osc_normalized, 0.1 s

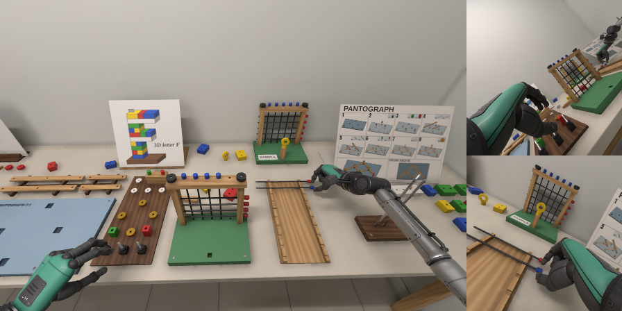R 617 -304 800, 21 26 -94, 97 2 23, 9, tips 15 30 124, 15 64 126, 7 44 74, -10 40 66, -21 39 59. L 320 305 873, 67 -34 -66, -58 31 -75, 36, tips 19 -16 126, 21 -67 126, 4 -67 125, -9 -33 68, -20 -33 62. Base. Head 0 35. Camera 123 0 1354, 77 0 -64, 0 -100 0

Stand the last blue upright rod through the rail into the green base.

[0.003, 0.000, -0.022, 0.000, 0.000, 0.000, 0.81, 0.000, 0.000, 0.000, 0.000, 0.000, 0.000, 0.000, 0.000, 0.000, 0.000, 0.000, 0.000, 0.000, 0.000, 0.000, 0.000, 0.000, 0.000, 0.000, 0.000, 0.000, 0.25, 0.000, 0.000, 0.000, 0.000, 0.000, 0.000, 0.000, 0.000, 0.000, 0.000, 0.000, 0.000, 0.000, 0.000, 0.000, 0.000, 0.000, 0.000, 0.000, 0.000]
